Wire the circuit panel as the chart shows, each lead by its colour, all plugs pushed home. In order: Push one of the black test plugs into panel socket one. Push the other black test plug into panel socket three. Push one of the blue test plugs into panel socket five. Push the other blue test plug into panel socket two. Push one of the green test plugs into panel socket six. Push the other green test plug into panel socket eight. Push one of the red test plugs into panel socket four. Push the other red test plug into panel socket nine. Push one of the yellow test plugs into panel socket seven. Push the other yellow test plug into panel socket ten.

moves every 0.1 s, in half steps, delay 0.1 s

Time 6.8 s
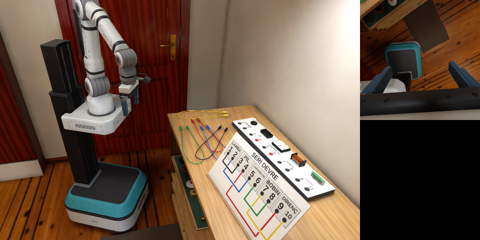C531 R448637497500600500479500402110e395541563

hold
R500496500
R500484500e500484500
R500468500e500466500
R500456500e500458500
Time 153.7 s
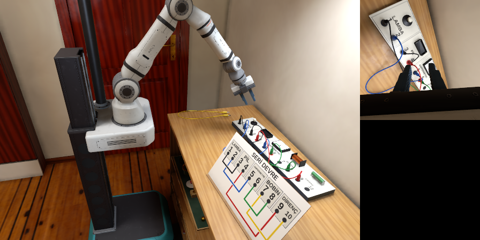C531 R594647542552585502585448502032e499532522

R465500596469452498500
R465500596470452496500
R465502596471452493500
R465504596471452491500
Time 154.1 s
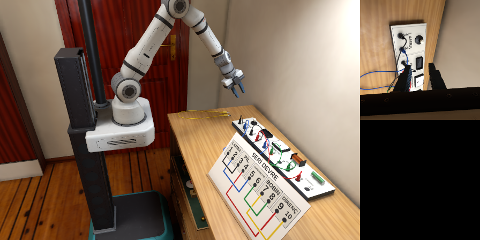C531 R586647563553585501576451544032e495532532

R465510594470454490500
R466522592470454490500
R468540586469454492500
R473566569466456493500
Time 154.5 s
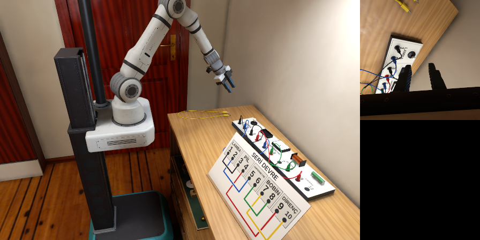C531 R578650583559581502550461577032e492535543

R481588553464458495500
R487600534466460495500
R491606520468464496500
R494608511470468495500
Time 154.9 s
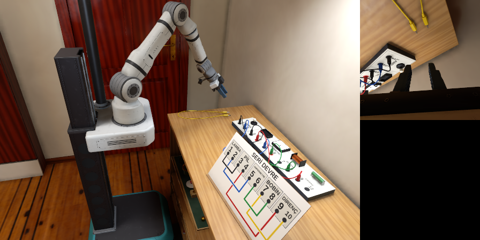C531 R573668595562578501521483596032e497546557

R498600508476474496500
R499574502485484499500
R499544497
R499518497500498500500
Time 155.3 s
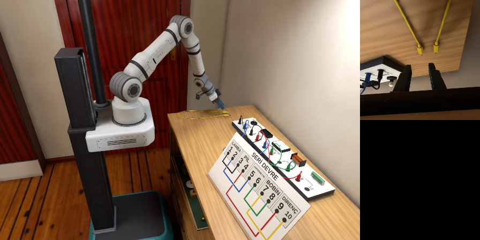C531 R572689597564577499502500600032e503562566

hold
R500498500
hold
R502504501
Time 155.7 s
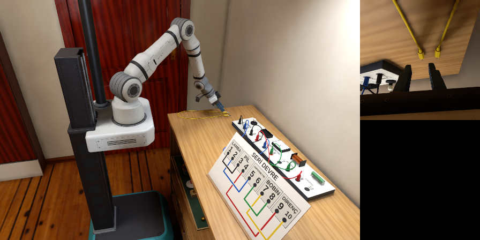C531 R572691597564577499501501600032e504563567

R510516501500496500500
R516528501500494500500
R520536502500492500500
R520536502
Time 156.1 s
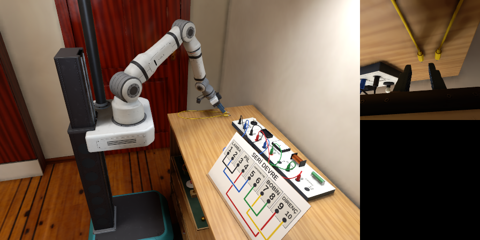C531 R574694597564577501498501600032e506566567

R516532501500496500500
R511526499
R506518500
R504512501
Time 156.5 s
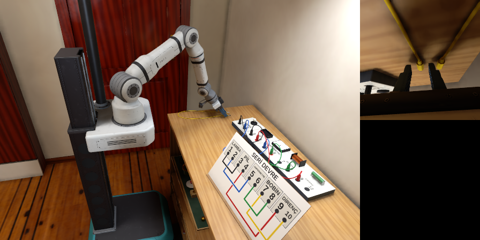C531 R578701597564577503495501600032e510573567

R504508501
R503510499
hold
hold
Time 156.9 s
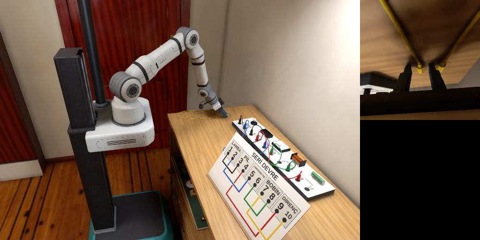C531 R578703597565576503495500600032e511574568

R503510499499500502468
hold
hold
hold
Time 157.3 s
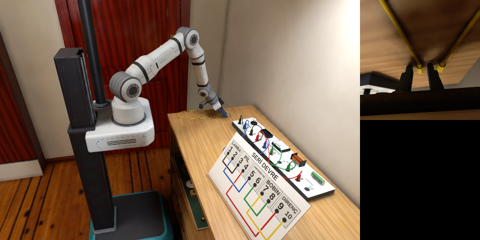C531 R578703598564577503495500600022e511574568

hold
hold
hold
hold
R502484501504506501500
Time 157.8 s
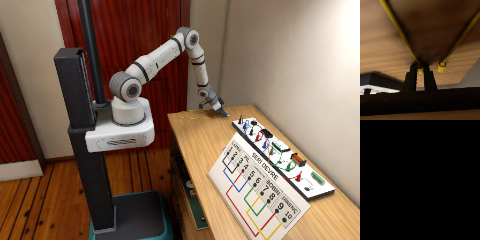C531 R578703597564577503495500600012e511574568

R503456499510512501500
R503422497522524505500
R502404492531536508500
R506402487534542511500
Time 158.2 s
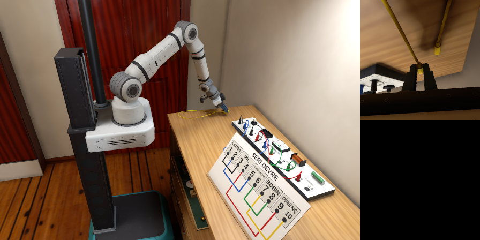C531 R579691597563578504509488599012e509567565

R509408480534542511500
R512416468537542510500
R518428457537544510500
R525448443534544511500
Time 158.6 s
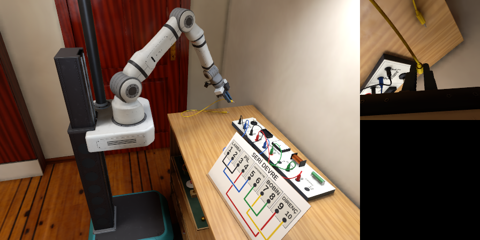C531 R581672591558582506541465584012e504551554

R530466434532544510500
R532482428530546510500
R532492426530546510500
R532496426531546508500
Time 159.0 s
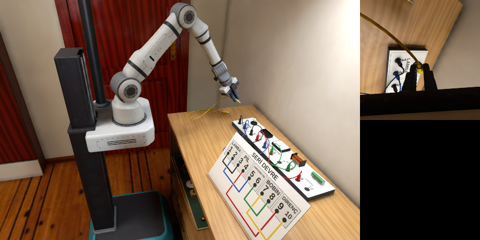C531 R588665577553584508569452555012e505544543

R533498424531546508500
R535498425532546506500
R535498425532546504500
R535500425531546502500
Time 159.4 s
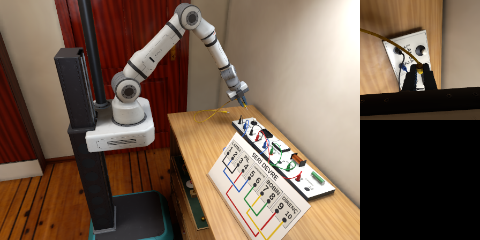C531 R596665561551585510584448515012e509544533

R534500429530544499500
R524498451521532499500
R513498473511518499500
R507498483505510497500
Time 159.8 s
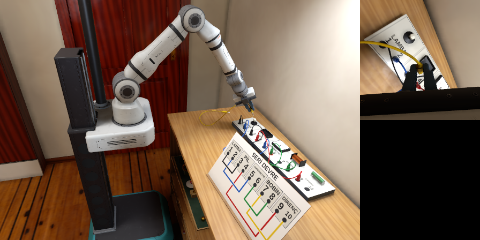C531 R602665548553584512584449482012e513544525

R507498485505510497500
R507500485507510498500
R509500486507510498500
R509498484505510497500
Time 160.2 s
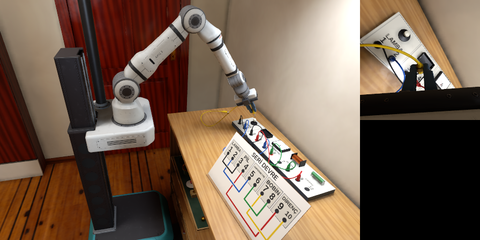C531 R604665545554583512582450473012e513545523

R507498483505510497500
R507498485505510497500
R507500485505510497500
R507500483508510496500
